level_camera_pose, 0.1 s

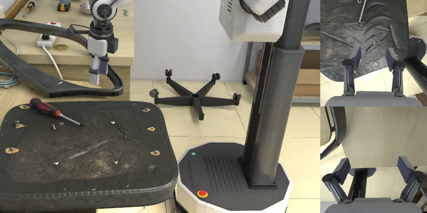R -274 488 1795, 0 100 0, -6 0 100, 96. L -153 520 1109, -8 99 11, 27 -9 96, 54. Camera 767, 3 49 87, 100 -5 0
R431622699500600500494500600096 L462630527492599511527491596054

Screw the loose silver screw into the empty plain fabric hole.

L448635531484598515537492592054
